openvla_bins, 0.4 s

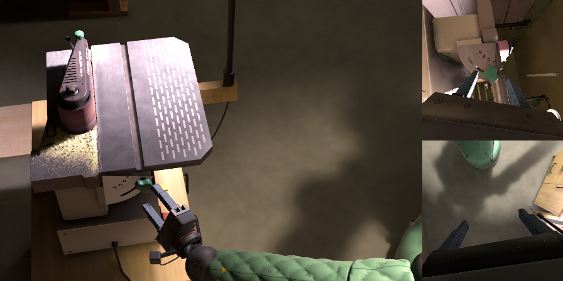R 600 -521 1815, -1 66 75, -81 43 -39, 110. L -140 139 1532, -60 -69 41, 36 -69 -63, 62. Camera 2152, 1 -66 -75

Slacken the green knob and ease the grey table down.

128 128 128 128 128 128 255 119 117 135 103 86 191 144
